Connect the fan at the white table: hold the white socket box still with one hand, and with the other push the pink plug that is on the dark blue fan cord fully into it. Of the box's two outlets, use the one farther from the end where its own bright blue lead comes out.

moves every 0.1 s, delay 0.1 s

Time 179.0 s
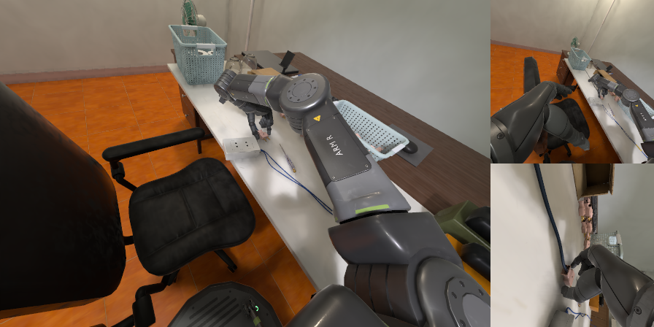C550 R536604380538574445583500556027t515518625i515576626m506544574r490540566l478539560e542542332 L441513255575556534544495410096t515512623i521394624m504394625r487393622l472396602e378552201

Rt500500499
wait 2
Rt500502500i500497500
R500498499499499501500t500506500i501493499r500500499
Rt500501500i500497499r500500499
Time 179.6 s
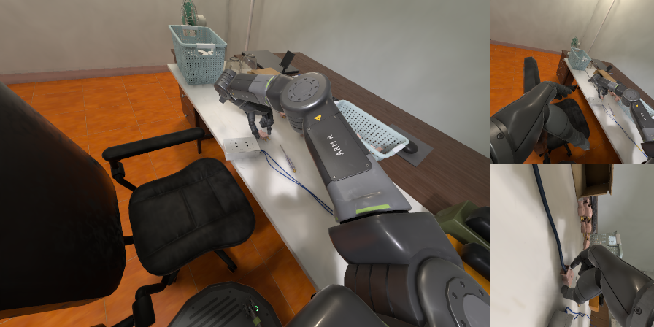C550 R536603379538574445583500557025t516519624i515575626m506544574r490540566l478539560e542542332 L441513255575556534544495410096t515512623i521394624m504394625r487393622l472396602e378552201

Rt499504500i499495500r500499500
Rt499504500i499497500r500500501
Rt500504500
Rt500504500i500495500
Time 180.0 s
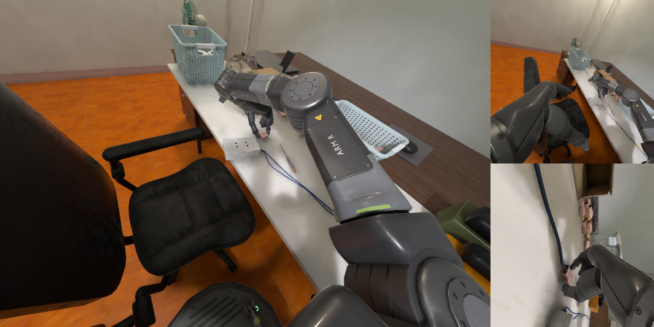C550 R535603379538574445582501557018t515524624i515569625m506544574r490540566l478539560e542542332 L441513255575556534544495410096t515512623i521394624m504394625r487393622l472396602e378552201

Rt500504500
Rt500504500i500498500
Rt501515496i502485496m500500499r500500498l501500499
Rt503530489i505470488m500500497r500500497l501500497
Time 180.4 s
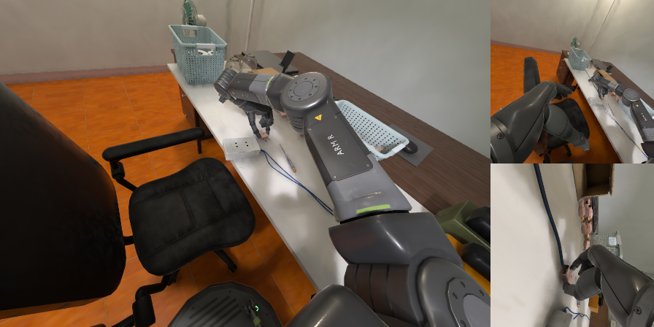C550 R535603380538574445582501557015t515526625i515568626m506544574r490540567l478539560e542542332 L441513255575556534544495410096t515512623i521394624m504394625r487393622l472396602e378552201

Rt505542480i508459478
Rt505540480m500500497r500500497
Rt506540480i505458477m500500497r500500497l501501497
Rm500500497
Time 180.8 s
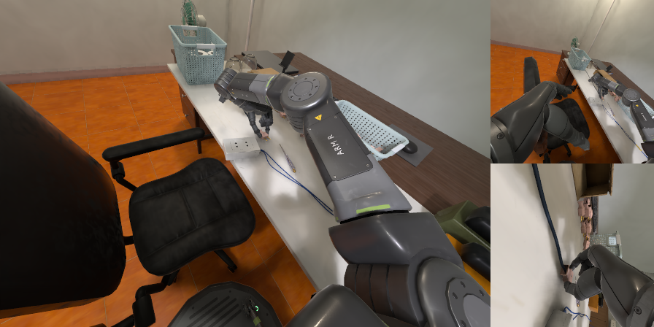C550 R535603380538574445582501557011t513529624i516567625m506544571r490540563l479539557e542542332 L441513255575556534544495410096t515512623i521394624m504394625r487393622l472396602e378553201

Rt508540481m500500497r500500497
Rm500500497r500500497l500500498
R501497499
R501494499t506540480m500500497r500501497l500500498
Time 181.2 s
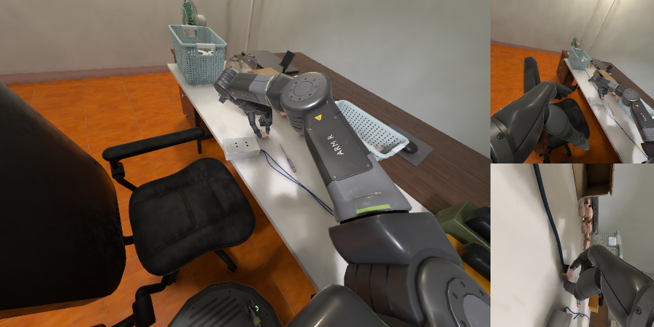C550 R535603379538574445582501557011t515529624i515567625m506544567r490540559l479540554e542542332 L441513255575556534544495410096t515512623i521394624m504394625r487393622l472396602e378552201

R501490499
R501487499501499501500
R502485499502498504500m500501498r499501499l500501499
R504486499502496507500
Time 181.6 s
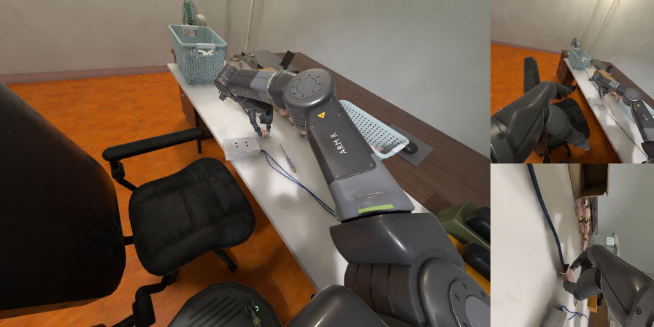C550 R536599379538575446581501558011t516529624i515567625m506544564r490541557l479540552e545538331 L441513255576556534544495410096t515512623i521394624m504394625r487393622l472396602e378552201

R506487500503494510500
R507489500504493512500r500501499l500501499
R507491499505493513500
R507492499505492513500
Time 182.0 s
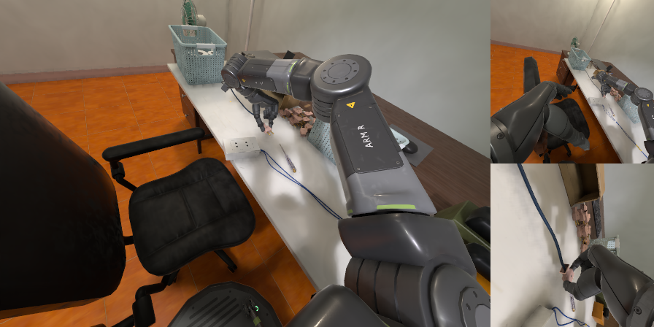C550 R537595380530583453575510565012t516529624i515567625m506545563r490542556l478541551e559530330 L441513255576556534544495410096t515512623i521394624m504394625r487393622l472396602e378553201

R507491500505492514500
R506491500505492514500
R506492500505493512500
R505494500504494510500
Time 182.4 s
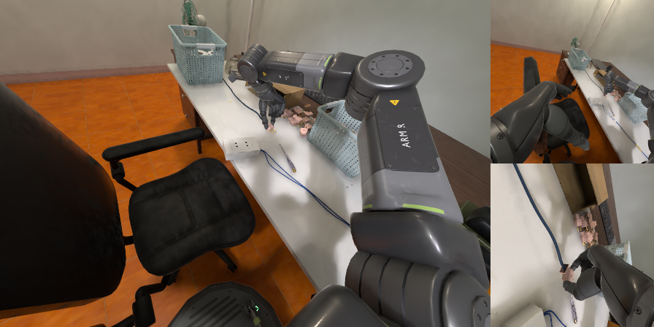C550 R539592381518591462564519575012t516529624i515567625m506545563r490542556l478542551e575527327 L441513255576556534544495410096t515512623i521394624m504394625r487393622l472396602e378553201

R503495499503495508500
R503496499502497505500
hold
R500499499500500501500
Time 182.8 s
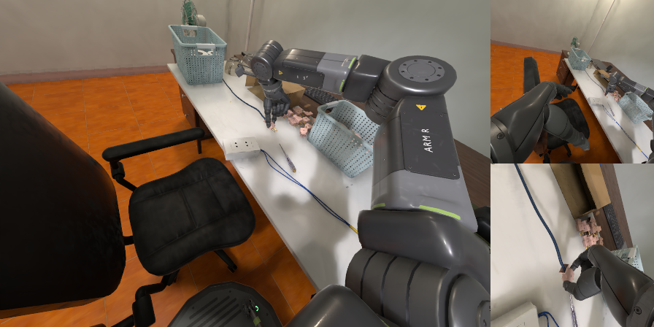C550 R541591381511594467557522579012t516529624i515567625m506545563r490542556l478542551e581527325 L441513255575556534544495410096t515512623i521394624m504394625r487393622l472396602e378553201

hold
hold
R501498499
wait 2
R500500500t504540480r500501500 L501497498
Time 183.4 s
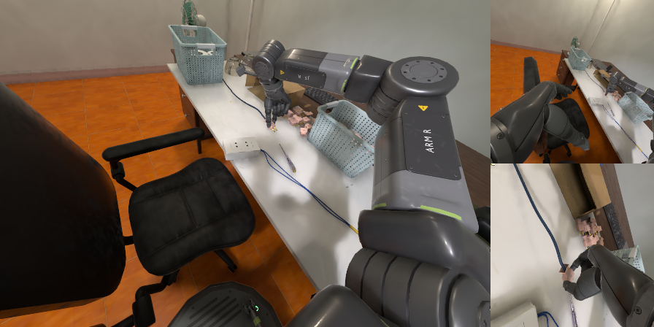C550 R540591381510594466557522579012t516529624i515567625m506545563r490542556l478542551e581527325 L441513255575556534544495410096t515512623i521394624m504394625r487393622l472396602e378553201

Re496496500 L501495498e501497498
R500500499 L501493498e502495497
Re496492499 L501490498e502492495
Re495493500 L501489498e503491495
